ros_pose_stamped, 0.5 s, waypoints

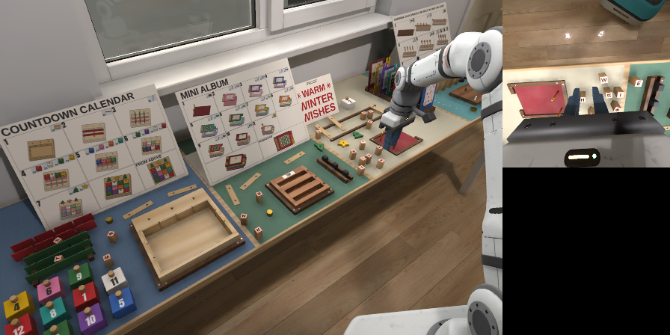R 672 -102 812, 0 0 -100, -51 86 0, 23. Base. Camera -94 394 1416, 76 -4 -65, -8 -100 -3
pose: {position: {x: 0.6723, y: -0.1019, z: 0.8124}, orientation: {x: -0.262, y: 0.965, z: -0.001, w: 0.002}}
gripper: {position: 0.0227}
base: {forward: 0.0000, left: 0.0000, turn_left: 0.000}

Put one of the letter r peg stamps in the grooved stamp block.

pose: {position: {x: 0.6700, y: -0.0513, z: 0.8022}, orientation: {x: -0.292, y: 0.957, z: -0.002, w: 0.002}}
